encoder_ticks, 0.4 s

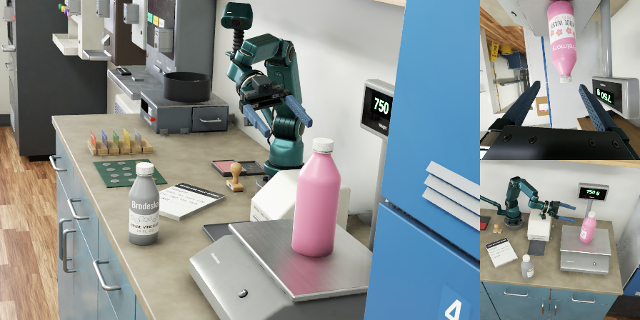R joints -43 21 71 71 53 -68, 206 414 325, -8 96 -28, -98 -3 18, 80. Camera 798 1643 680, -36 -88 -30, -93 36 6
1556,2284,2851,2851,2649,1269,80

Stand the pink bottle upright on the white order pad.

1501,2371,2763,2959,2616,1093,80
